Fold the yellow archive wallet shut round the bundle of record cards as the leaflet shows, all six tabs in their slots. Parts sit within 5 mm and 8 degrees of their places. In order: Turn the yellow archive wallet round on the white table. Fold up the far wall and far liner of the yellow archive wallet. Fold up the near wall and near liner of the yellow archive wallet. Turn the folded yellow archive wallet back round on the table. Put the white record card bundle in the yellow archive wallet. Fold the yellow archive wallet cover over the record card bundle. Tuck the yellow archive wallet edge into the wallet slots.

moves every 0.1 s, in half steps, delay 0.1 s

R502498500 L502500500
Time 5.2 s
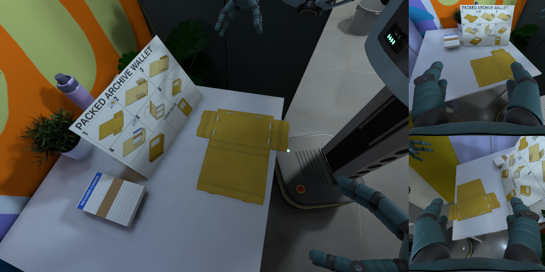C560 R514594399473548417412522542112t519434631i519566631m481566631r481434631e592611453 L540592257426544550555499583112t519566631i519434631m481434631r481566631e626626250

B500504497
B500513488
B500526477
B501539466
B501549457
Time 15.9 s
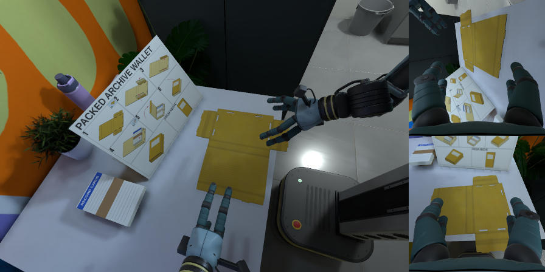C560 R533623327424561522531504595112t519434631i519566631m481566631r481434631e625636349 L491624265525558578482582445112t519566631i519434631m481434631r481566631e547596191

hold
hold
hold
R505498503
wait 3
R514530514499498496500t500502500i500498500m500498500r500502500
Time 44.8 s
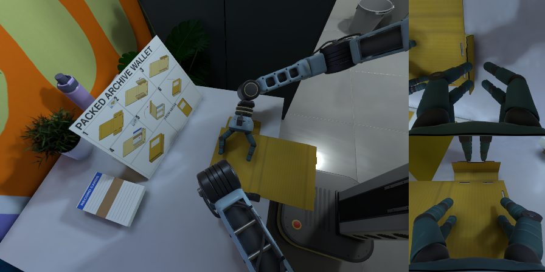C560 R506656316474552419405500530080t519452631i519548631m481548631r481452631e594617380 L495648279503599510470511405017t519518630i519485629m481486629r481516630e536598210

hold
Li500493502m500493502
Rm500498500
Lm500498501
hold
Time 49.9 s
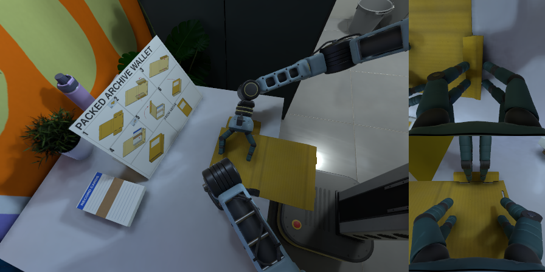C560 R506656316474552419405500530080t519452631i519548631m481548631r481452631e594617380 L497657285503599510469511405022t519519631i519480631m481481631r481518631e536601215

L500512500502498500500i500503499m500505499
L500516502i500503499m500505499
L501516504498500500500i500503500
L501514504492500501500
L501514504488500504500
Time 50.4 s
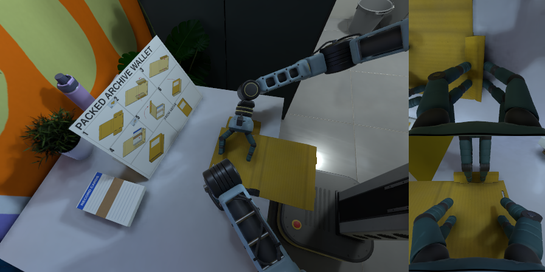C560 R506656316474552419405500530080t519452631i519548631m481548631r481452631e594617380 L497659286503599511470511405019t519519631i519483630m481484630r481518631e536602216

Rm500496501 Li500500501m500500501
Rr500500501 L500516500492500501500t499499500i500499501
Li500498501m500498501
Li500497501m500497502r500498499
Lt500498500
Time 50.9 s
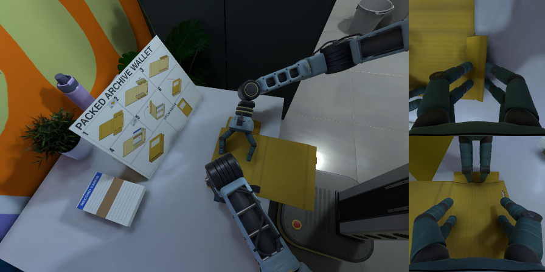C560 R506656316474552419405500530080t519452631i519548631m481549631r481453631e593617380 L497659286502600506469506405018t518519631i519485630m481486629r481519632e535601218

Lt500497500i500496502m500496503
Rm500495501r500499501 Lt500496499i500500501m500499502r500495498
L500514498t500493498i500506499m500504500r500490497
L500512498i500506498m500505499
Rm500495500 Lt500495498
Rm500495500r500499500 L499512496
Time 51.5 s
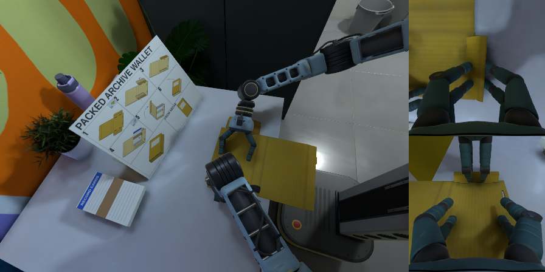C560 R506656316474552419405500530080t519452631i519548631m481548631r481452632e593617380 L497659286502600506469506405017t518518631i519485630m481486629r481518631e535601218

L499512496500500498500t500494498i500507498m500506499r500490497
L499514494502500498500t500493497i500509497m500507498r500489496
L499514494504500497500t500495498i500506498m500505499r500491497
L499514494506500497500
hold
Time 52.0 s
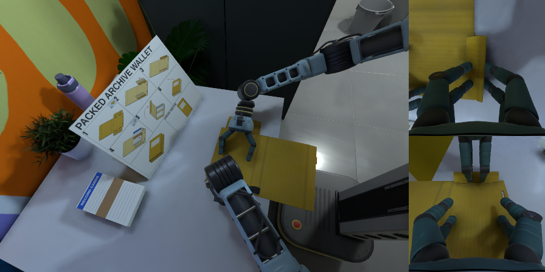C560 R506656316474552419405500530080t519452631i519548631m481548631r481452631e593617380 L497659286502600509469509405016t518517630i519485630m481486629r481517631e536602217

L499514496502498498500
hold
hold
L500512498486500502500
L500510500477500506500
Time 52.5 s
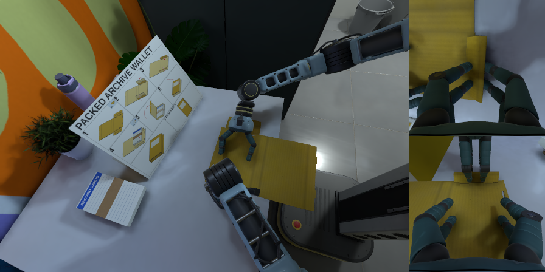C560 R506656316474552419405500530080t519452631i519548631m481548631r481452631e593617380 L497659286503599511470511405016t518516630i519485630m481485629r481516630e536602216

L501508504469500509500
L501506506467500509500
L503504508465500509500t500494498i500508498m500506499r500491497
Rm500494501 L503504508463500510500t500493498i500509498m500507499r500489496
L503502508463500510500t500491497i500510497m500508498r500487495
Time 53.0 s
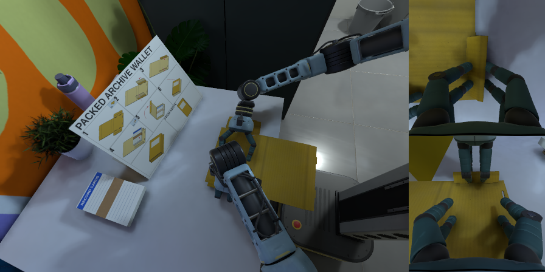C560 R506656316474552419405500530080t519452631i519548631m481548631r481452631e593617380 L498658287497600491470491405018t518519631i519485629m481486629r481519632e534601223

L503500506467500511500t500490496i500511497m500509498r500485494
L501500504475500508500t500488496i500511497m500510498r500482493
L500500502482500505500t500486495i500512496m500510497r500480492
Rm500495500 L500500498i500514495m500512496
L499502496t500486494i500515494m500514495r500479491
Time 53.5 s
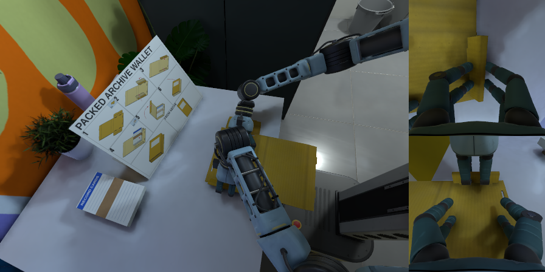C560 R506656316474552419405500530080t519452631i519548631m481548631r481451631e594617380 L498658289492597475470474408016t518519632i519486629m481487628r481519632e532600232

Rm500496500 Li500517493m500515494
Lt500487494i500518492m500517493r500479490
Lt500487495i500520492m500518493r500479490
Rr500501500 Lt500486495i500521491m500519492r500478490
Lt500486494i500522490m500521491r500477489
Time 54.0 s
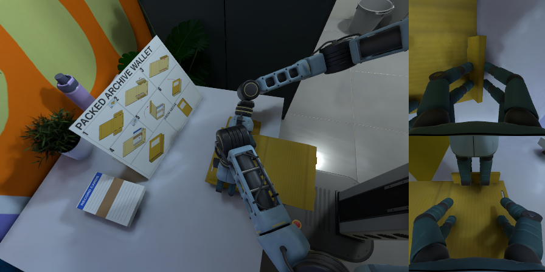C560 R506656316474552419405500530080t519452631i519548631m481548631r481451631e594617380 L498658289492596475470473408014t518516631i519486629m481487628r481516631e532600233

Rm500496501 Lt500485494i500523489m500522490r500476488
Lt500485493i500524488m500523489r500476487
Rr500501501 Lt500484493i500525487m500524488r500475487
Lt500483492i500526486m500525487r500474486
L497502492i500527485m500526486r500473485
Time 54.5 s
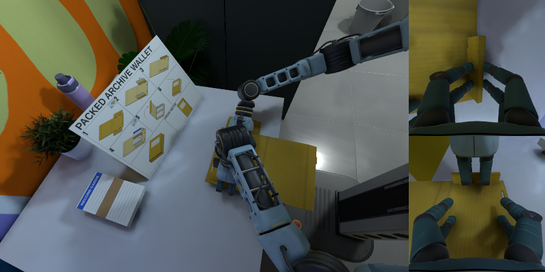C560 R506656316474552419405500531080t519452631i519548631m481548631r481452631e594617380 L498658289492596474470473408012t518516630i519487629m481488628r481515631e532600233

Lt500482491i500528484m500527485r500472484
L499502492496500501500r500471484
L499500496t500483492i500526484m500526484r500472484
Lt500482491i500527483m500527483r500471483
Li500528482m500528482r500470482
